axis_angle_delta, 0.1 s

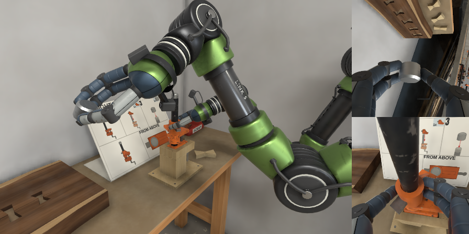R 686 -238 218, 80 -29 -53, -34 -94 0, 39, tips 0 -28 145, 12 27 146, -12 28 147. L 785 225 415, 85 21 -49, -36 90 -24, 26, tips 0 22 145, 12 -22 146, -12 -20 146. Base. Camera 611 558 528, 9 -94 -33, -100 -10 1

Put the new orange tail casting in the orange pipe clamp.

right position: 0.0 0.0 0.0; rotation: 0.01 0.07 -1.00 0.5; gripper: 2.1; thumb: 0.0 2.5 -1.0; index: 0.0 -1.9 -0.6; middle: 0.0 -1.9 -0.6
left position: 0.0 0.0 0.0; gripper: 1.1; thumb: 0.0 -2.4 -0.9; index: 0.0 1.9 -0.7; middle: 0.0 1.9 -0.7
base: 0.0 0.0 0.0
